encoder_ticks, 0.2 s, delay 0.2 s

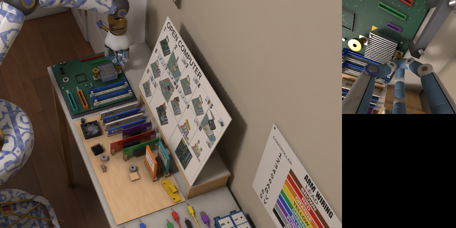R joints -41 52 -34 77 30 59 8, 583 198 78, 1 0 -100, 99 -10 1, 0, tips 0 -5 146, 6 2 146, -3 4 146. Torso joints 522. Base. Camera 121 -1083 1516, 29 55 -78, 91 -40 6
1586,2639,1667,2928,2393,2723,2135,0,0,-5,146,6,2,146,-3,4,146,522,0,0,2048

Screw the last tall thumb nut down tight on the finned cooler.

1520,2688,1543,2931,2516,2760,2676,42,0,20,128,-25,-14,118,27,-16,117,521,0,0,2048
